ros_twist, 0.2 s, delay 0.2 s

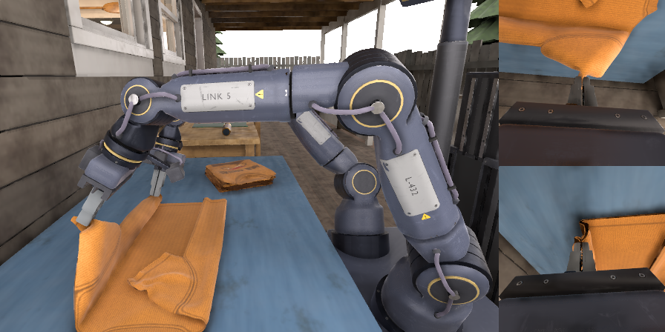R 647 -173 54, 27 26 -93, -96 12 -25, 2. L 665 166 143, 57 0 -82, 0 100 0, 3. Base. Camera 409 644 363, -3 -96 -28, -100 4 -2

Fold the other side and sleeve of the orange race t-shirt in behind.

right_twist: {linear: {x: -0.010, y: -0.002, z: 0.002}, angular: {x: -0.04, y: -0.05, z: 0.05}}
right_gripper: {position: 0.001}
left_twist: {linear: {x: -0.026, y: 0.001, z: 0.013}, angular: {x: 0.00, y: 0.00, z: 0.00}}
left_gripper: {position: 0.001}
cmd_vel: {linear: {x: 0.000, y: 0.000}, angular: {z: 0.00}}
